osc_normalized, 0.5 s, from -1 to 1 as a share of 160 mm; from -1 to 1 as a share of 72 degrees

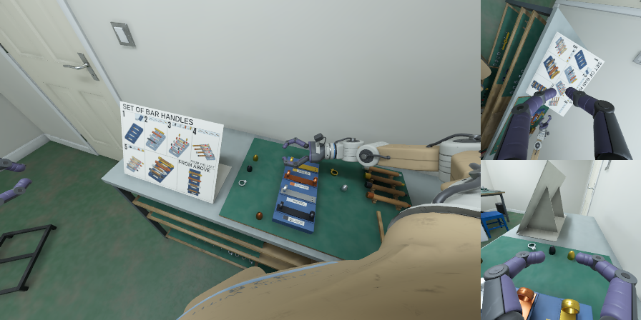R 436 -383 923, 59 77 -24, 80 -59 6, 44, tips 0 -31 130, 0 30 131. L 462 271 1130, 55 -51 -67, 77 0 64, 14, tips 0 16 146, 0 -15 147. Base. Head -26 49. Camera 88 -35 1411, 59 -29 -75, -44 -90 0

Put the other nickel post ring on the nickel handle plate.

[0.021, 0.483, 0.003, -0.295, -0.146, 0.397, 0.30, 0.000, 0.000, 0.000, 0.000, 0.000, 0.000, 0.002, 0.000, -0.001, 0.000, 0.000, 0.000, 0.78, 0.000, 0.000, 0.000, 0.000, 0.000, 0.000, 0.000, 0.000, 0.000, 0.000, 0.000]
